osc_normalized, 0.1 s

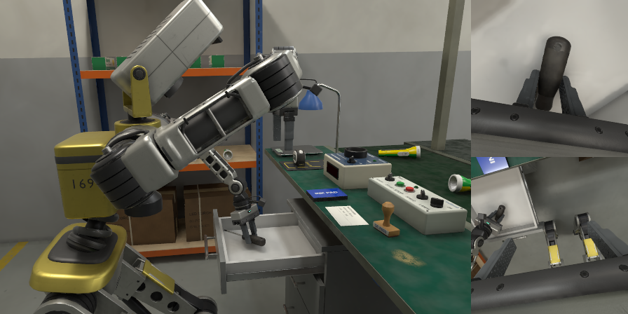R 398 66 966, 0 0 -100, 0 -100 0, 110. L 361 368 525, 21 -23 -95, -73 -68 0, 32. Camera 173 -794 1150, 11 96 -25, 99 -12 -2

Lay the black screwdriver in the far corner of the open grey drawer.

[0.000, 0.000, 0.000, 0.000, 0.000, 0.000, -1.00, 0.085, 0.045, 0.039, 0.000, -0.001, 0.088, 0.97]
